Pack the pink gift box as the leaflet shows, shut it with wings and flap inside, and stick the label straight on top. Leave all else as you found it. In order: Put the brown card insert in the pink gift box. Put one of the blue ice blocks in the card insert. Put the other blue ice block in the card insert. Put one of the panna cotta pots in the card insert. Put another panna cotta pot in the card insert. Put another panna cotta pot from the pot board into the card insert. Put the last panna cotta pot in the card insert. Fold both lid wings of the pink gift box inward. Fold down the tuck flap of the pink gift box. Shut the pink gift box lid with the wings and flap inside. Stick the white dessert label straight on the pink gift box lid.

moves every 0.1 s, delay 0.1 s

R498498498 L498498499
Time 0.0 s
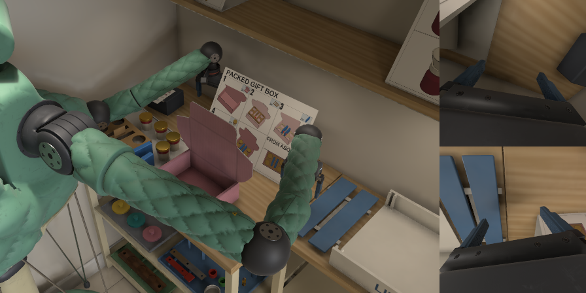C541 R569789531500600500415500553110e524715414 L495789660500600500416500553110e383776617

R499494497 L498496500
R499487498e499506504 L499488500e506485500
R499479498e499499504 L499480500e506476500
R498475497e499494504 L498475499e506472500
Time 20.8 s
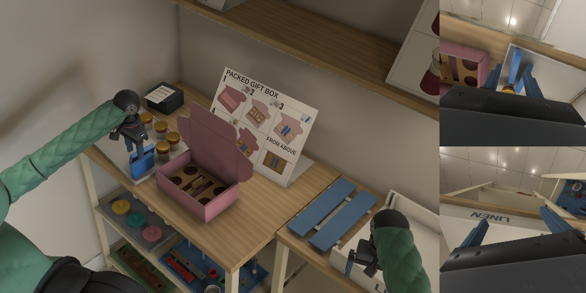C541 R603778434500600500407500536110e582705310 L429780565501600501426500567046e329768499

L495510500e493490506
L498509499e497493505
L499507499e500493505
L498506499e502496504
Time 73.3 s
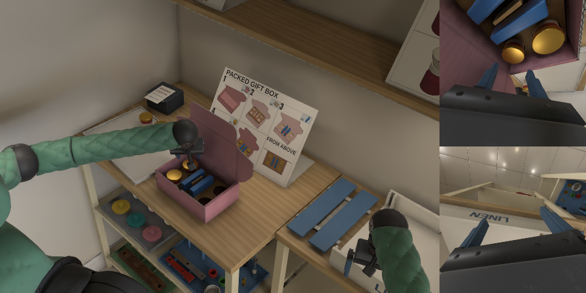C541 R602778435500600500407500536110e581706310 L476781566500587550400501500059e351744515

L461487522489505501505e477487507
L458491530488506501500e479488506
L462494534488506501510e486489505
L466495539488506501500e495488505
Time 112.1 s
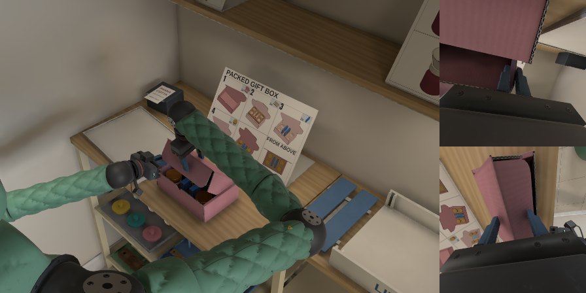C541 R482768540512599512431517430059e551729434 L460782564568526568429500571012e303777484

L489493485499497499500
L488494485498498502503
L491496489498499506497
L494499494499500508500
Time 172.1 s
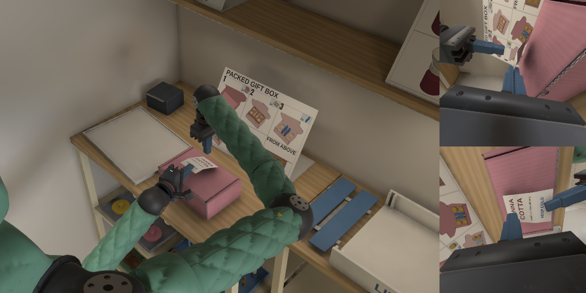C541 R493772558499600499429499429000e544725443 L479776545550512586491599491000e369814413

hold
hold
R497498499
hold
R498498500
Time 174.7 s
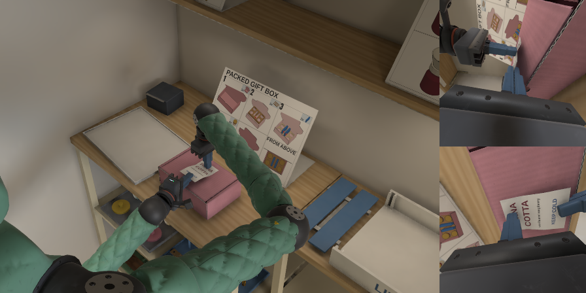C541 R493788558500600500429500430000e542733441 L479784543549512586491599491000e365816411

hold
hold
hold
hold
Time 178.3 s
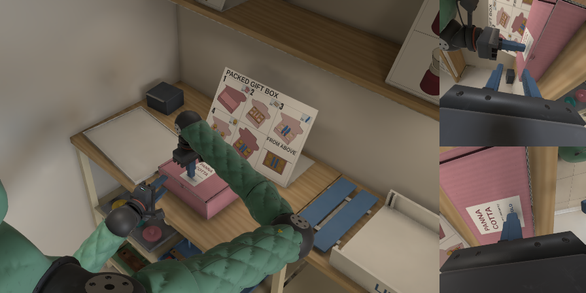C541 R479785545500600500429500430004e545736437 L459774524549512586491599491040e347819399

R505462505
R505463505500500500508
R504467504
R502475503
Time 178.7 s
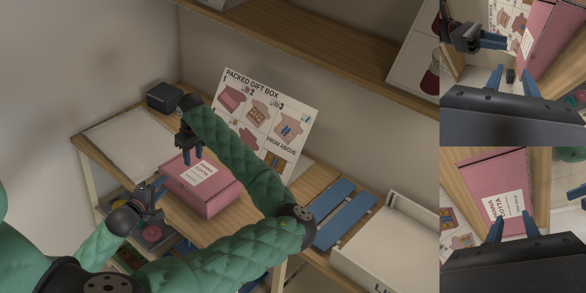C541 R481769547500600500429500430041e546729439 L459774524550512586491599492040e347819399

R501482502e498490506
R499488500
R498490499
R498491499
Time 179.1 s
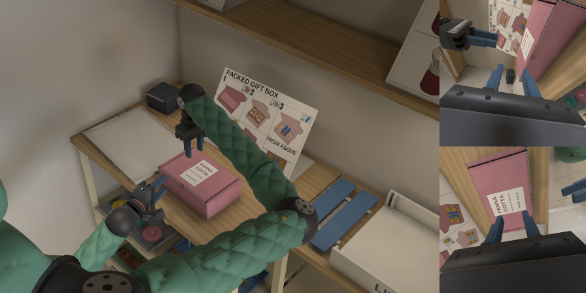C541 R482763547500600500429500430041e546725440 L459774524550512586491599491040e347818399

R499493499
hold
hold
hold
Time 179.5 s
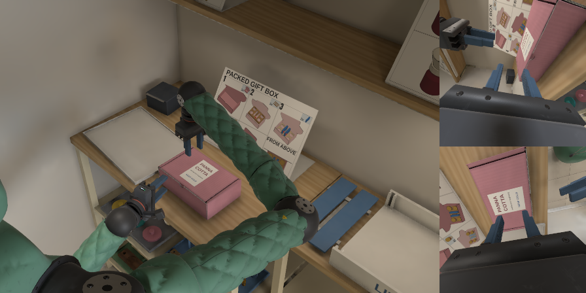C541 R482761547500600500429500430041e547724440 L459774524550512586491599491040e347818399

hold
hold
hold
hold
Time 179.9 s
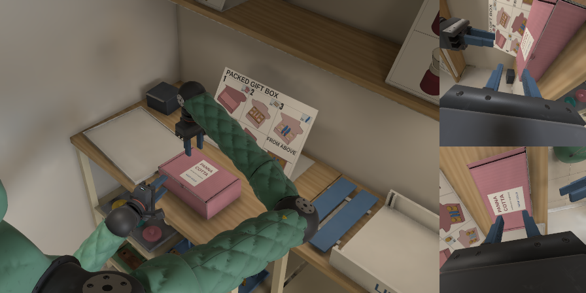C541 R482761547500600500429500430041e547724440 L459774524550512586491599491040e347818399

hold
hold
hold
hold
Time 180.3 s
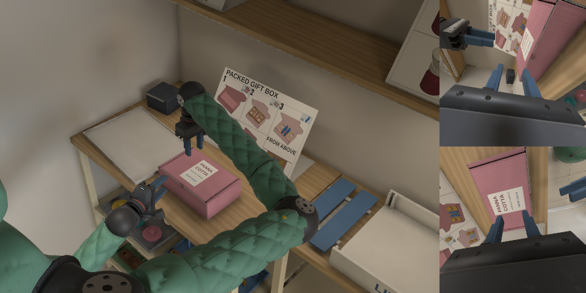C541 R482761547500600500429500430041e547724440 L459774524550512586491599491040e347818399

done
